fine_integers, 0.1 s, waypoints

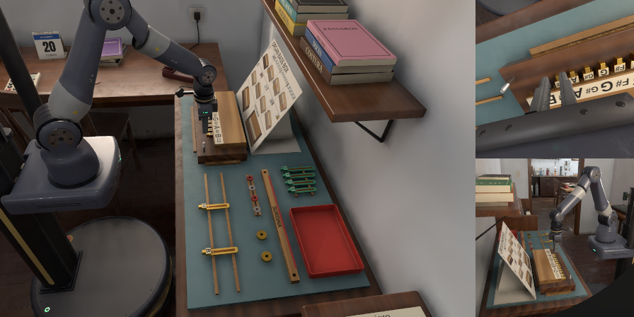R 479 161 98, 0 -1 -100, 0 100 -1, 17. Base. Camera 444 -788 830, 12 72 -68, 99 -13 4
47934,16059,9791,64,-31403,151,1702,0,0,0

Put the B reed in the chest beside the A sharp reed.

47276,14546,11455,104,-31373,86,1702,10,54,-2
